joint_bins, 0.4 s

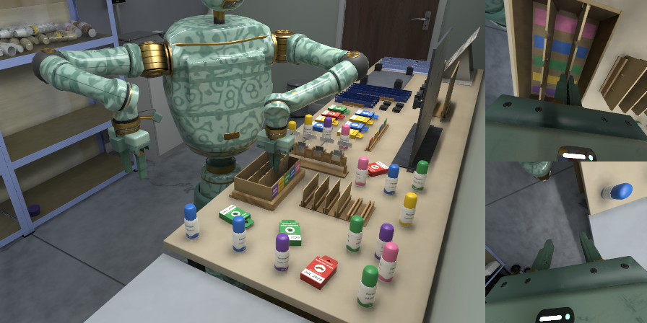R joints 122 72 -119 114 -115 99 -111, 410 -369 187, 0 1 -100, 86 52 0, 51. L joints 95 24 -109 115 106 -86 65, 370 68 77, -1 0 -100, 79 61 -1, 2. Torso joints 353. Base. Camera 1355 -420 697, -82 31 -48, 37 93 -2

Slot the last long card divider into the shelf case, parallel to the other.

128 128 128 127 128 128 128 117 121 127 126 124 120 131 126 0 128 128 128 128
